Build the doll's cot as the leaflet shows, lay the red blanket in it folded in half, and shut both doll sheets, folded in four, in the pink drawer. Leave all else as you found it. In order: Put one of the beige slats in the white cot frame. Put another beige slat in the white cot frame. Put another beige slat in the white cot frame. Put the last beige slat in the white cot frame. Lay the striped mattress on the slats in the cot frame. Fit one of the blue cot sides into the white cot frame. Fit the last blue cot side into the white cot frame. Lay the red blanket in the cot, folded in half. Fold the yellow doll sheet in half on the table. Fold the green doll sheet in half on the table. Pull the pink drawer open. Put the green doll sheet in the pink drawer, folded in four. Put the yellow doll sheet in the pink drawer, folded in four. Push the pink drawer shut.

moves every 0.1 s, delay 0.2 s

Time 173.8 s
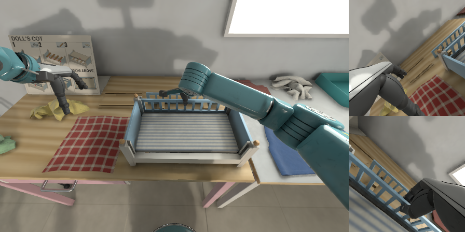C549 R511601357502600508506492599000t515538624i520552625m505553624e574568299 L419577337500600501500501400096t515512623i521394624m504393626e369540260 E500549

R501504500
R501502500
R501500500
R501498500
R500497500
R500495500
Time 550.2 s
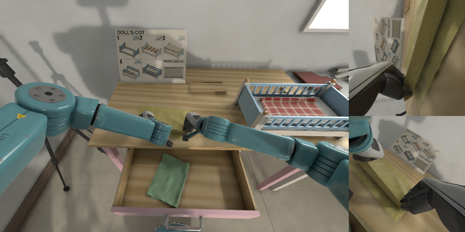C549 R513630342477597510487487598000t515545624i523551626m504547625e594584282 L459630348433573515495516401000t510457624i521455624m503449627e430558304 E500549

R501500499
hold
L500500500
hold
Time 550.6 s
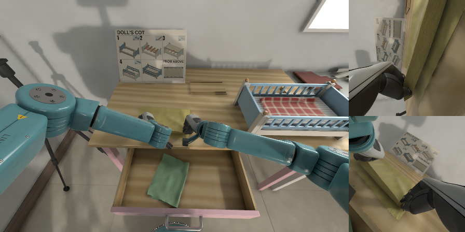C549 R513631340478596514487483598000t515545624i523551626m504547625e595585280 L459630347434573516495518402000t510457624i521455624m503449627e429558304 E500549

Rt503523489i497482492m501493496 Lt509469484i497517490m502514491
Rt502507496i498496497m500505499 Lt507487494i499502498m501501496
Rt500488500i500511499m500515500 Lt505509500i500484502m501489498
Rt501481501i500515500m500519500 Lt505518501i500480502m501484498
Rt501478501i500517499m501518500 Lt506522502i499479501m501485499
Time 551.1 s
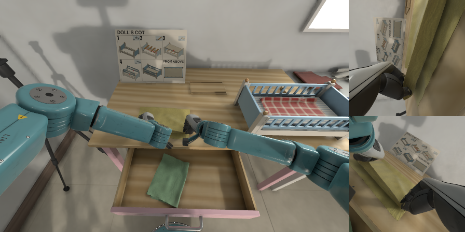C549 R513631340478596514487483598000t514545623i521553626m504550625e595585280 L459630347433573516495518402000t510456623i521453624m503446627e430558304 E500549

Rt500487501i500510500m500510500 Lt503515501i499486500m500491500
Rt500495500i500503500m500504500 Lt500505500i500495500m500497500
Ri500499500 Lt499500500
Rt500501500m500499500 Lt499498500m500501500
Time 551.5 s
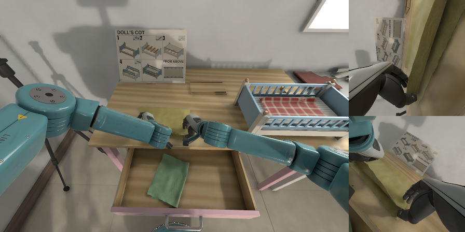C549 R513631340478596514487483598030t515524624i521570625m504569625e595585280 L459631347433573516495518402030t516476624i521431625m504431625e429558304 E500549

Li500501500
Lt500499500
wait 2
R500497496 L500496497
R501493493 L501492494
R502490492 L501489492
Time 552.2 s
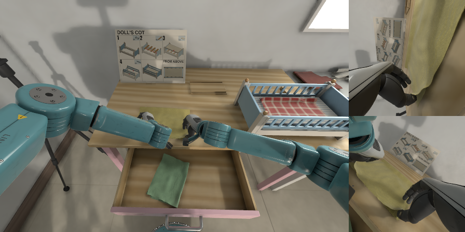C549 R513631340478596514487483598028t515525624i521568625m504568625e595585280 L459630346433573516495518402028t515475624i521432626m504432625e429558304 E500549

R502489493 L501489492
R502484493 L500485493
R504479494 L499481493
R505475494 L498477493e494484501
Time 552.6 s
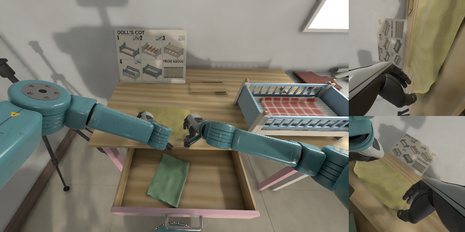C549 R514626337478596514488483598028t515525624i521568625m504568625e596584280 L459626343434573516495518402028t515475624i521432626m504432625e428556304 E500549

R505474495 L498475493
R505475496e507486505 L498475493
R505477496 L498477493
R503485498 L499485496
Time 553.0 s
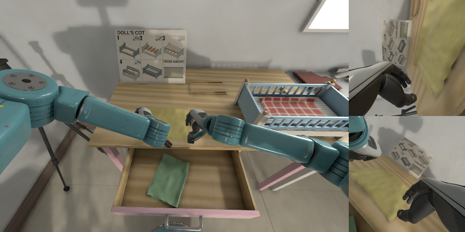C549 R516616334478596514487483598028t515525624i521568625m504568625e599581280 L458616340434573517495518402028t515475624i521432626m504432625e425550304 E500549

R501494499
hold
hold
L500500500
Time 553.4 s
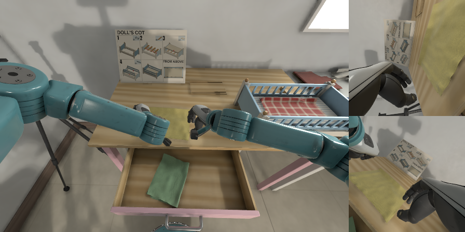C549 R517611334478596514487483598028t515525624i521568625m504568625e601577281 L458611339434573516495518402028t515475624i521432626m504432625e423547304 E500549

R498500501500497499500t500494500i500506500m500506500 L500500503498503499500t500506500i500494500m500494500
R495501502500491497500t500491500i500509500m500509500 L501500509496509498500t500509500i500491500m500491500
R493501503500487495500 L500500514495514496500
R492501502499485495500 L501501515495516495500
R492501502499485495500 L501501515494515495500e481488494
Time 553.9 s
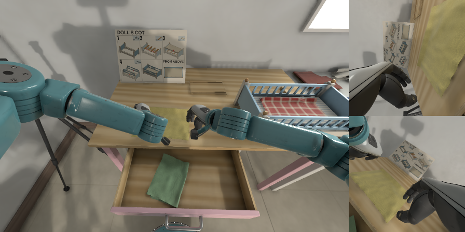C549 R516611334479597513482483597037t515521624i521573625m504573625e601576282 L458611341435574518490515402037t515479624i521427626m504427625e421545304 E500549

R493501502499485495500 L501502516494515496500
R493502502499485495500 L501501516495515496500
R492502502499485496500 L500501515495516495500
R491501502499486496500 L500501515494516495500
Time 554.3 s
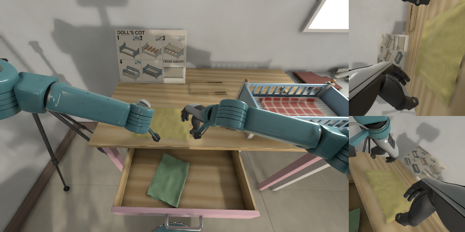C549 R513612335484598508460487591046t515516624i521577625m504577625e600573285 L459612348445580525469508405046t515483624i521423626m504423625e413541302 E500549

R492501502499486495500 L501501516494515495500
R493501503499486495500 L502501516494515495500
R492502503499485495500e493488510 L502501514494516495500e490493495
R492502502499485495500 L503501513495516495500
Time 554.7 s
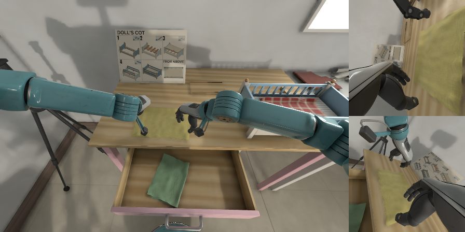C549 R510612335490599503441491580046t515516624i521577625m504577625e598569288 L460613354456585529449503414046t515483624i521423626m504423625e406539298 E500549

R492501502499486496500 L505502513495515496500
R491502503500486496500 L508504513494515496500
R488504504500485497500 L511504514494515496500
R485505505500485498500 L513504513494515495500
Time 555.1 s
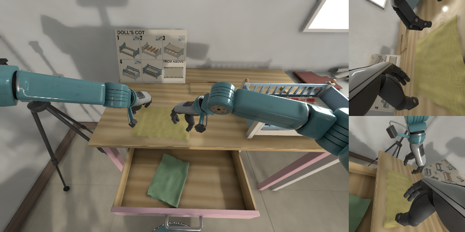C549 R507613336496600501426497567046t515516624i521577625m504577625e594565292 L461613359467589530433500426046t515483624i521423626m504423625e403537297 E500549

R483506506500485499500 L515505512494515495500e515498507
R481506507500485500500 L516505512494515496500e515507507
R481507508500484500500 L517505512494515496500e512520506
R481508508500484500500 L517505511494516496500e510532505
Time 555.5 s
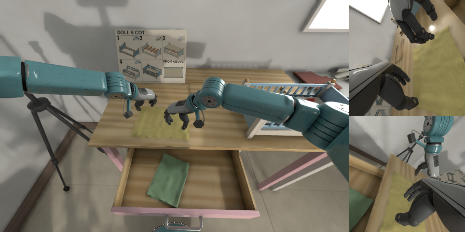C549 R501615338500600500412500547046t515516624i521577625m504577625e587564296 L468616365480594527417499445046t515483624i521423626m504423625e408535299 E500549

R481508507500485500500 L517507510494516496500e514535505
R482508507500485500500 L517507511494516496500
R483508507500486500500 L518506511494516496500
R486509506500488500500 L516508508495514497500
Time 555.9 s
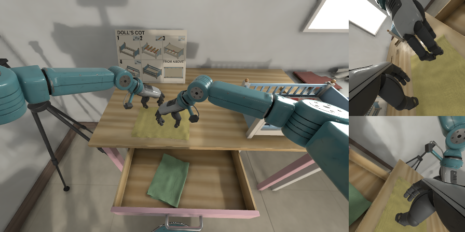C549 R493618341500600500403500526046t515516624i521577625m504577625e577565299 L475618370491597521406499465046t515483624i521423626m504423625e413546302 E500549

R488511504501491500500 L513510506497511497500
R491512502501495500500 L510513504498506498500
R493513501 L507514503
R495514501 L506515502
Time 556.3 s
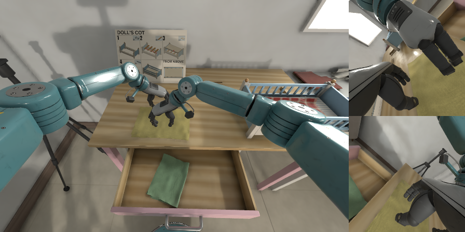C549 R486622344500600500400500509046t515516624i521577625m504577625e566567300 L482622373500599515401503484046t515483624i521423626m504423625e428557304 E500549

R495515501 L505516500
R497513500 L504514500
R498509500 L501510501
R500507500 L500507501
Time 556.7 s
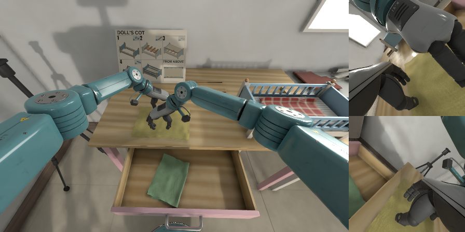C549 R484628344500600500400500507046t515516624i521577625m504577625e561570300 L485628374501599514401503486046t515483624i521423626m504423625e436561303 E500549

R500506500 L500506500
R500506500 L501506500500501500500
R500505500 L500506500
R500504500 L500504500
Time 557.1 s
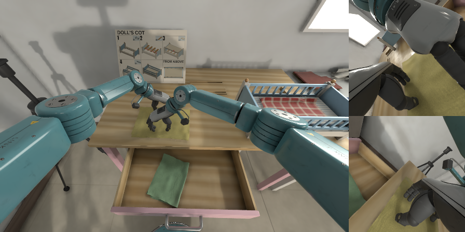C549 R483632344500600500400500507046t515516624i521577625m504577625e560572299 L486631374501599514401503486046t515483624i521423626m504423625e439564303 E500549

R500502500
hold
hold
Rt500506500i500495500m500496500 Lt500494500i500506500m500505500
